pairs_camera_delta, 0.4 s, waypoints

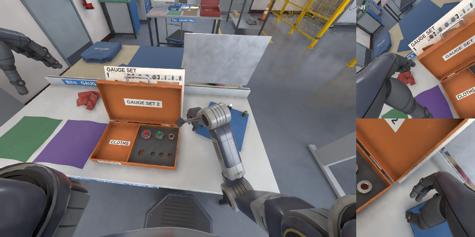R 69 33 601, 0 61 79, -24 -77 59, 27, tips 15 26 124, 24 68 125, 6 68 125, -10 40 66, -21 39 59. L -367 -114 332, 0 62 79, -9 79 -61, 96, tips 15 12 123, 21 -106 124, 4 -106 125, -13 -107 122, -28 -104 102. Base. Head 5 52. Camera 606, 0 -61 -79

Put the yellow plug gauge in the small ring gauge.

R: position x=+57 y=-31 z=+33 rotation rx=-0.2 ry=+0.1 rz=-0.1 grip=+1 thumb thumb_x=+0 thumb_y=+0 thumb_z=+0 middle middle_x=+0 middle_y=+0 middle_z=+0 little little_x=-1 little_y=+0 little_z=+0 | L: position x=+0 y=+0 z=+0 rotation rx=+0.1 ry=-0.1 rz=+0.0
